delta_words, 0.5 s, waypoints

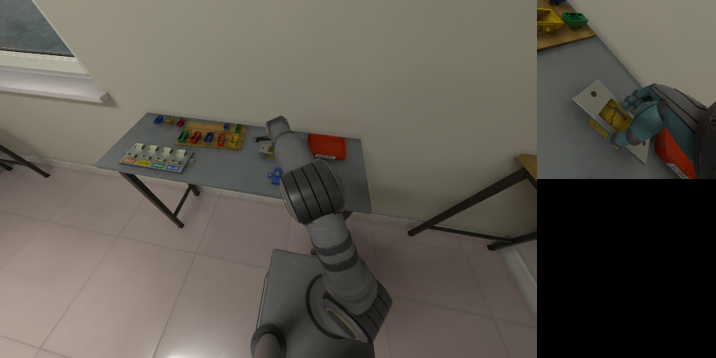R 36 540 553, 0 100 0, 19 0 98, 48, tips 13 5 105, 20 66 106, 6 67 105. Base. Camera 576, 0 81 59, 100 0 0

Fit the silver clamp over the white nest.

R right 37 up 48 near 80 tipaway 0 close 15t501517499i499490499m500492498 B500500500
